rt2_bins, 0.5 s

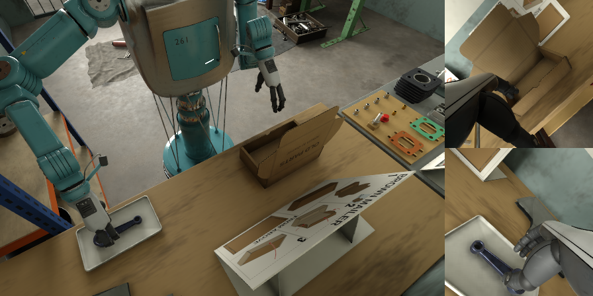R 528 -459 52, 0 0 -100, 100 6 0, 41, tips 15 19 124, 21 75 125, 4 75 125. L 381 150 131, 0 0 -100, -100 0 0, 96, tips 15 12 123, 21 -106 124, 4 -106 125. Base. Camera 894 -293 722, -54 28 -80, 48 87 -3

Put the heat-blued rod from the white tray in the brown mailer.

0 125 130 103 128 128 125 186 128 132 128 128 123 128 128 122 128 128 128 128 128 128 128 0 128 128 128 128 128 128 128 128 128 128 128 128
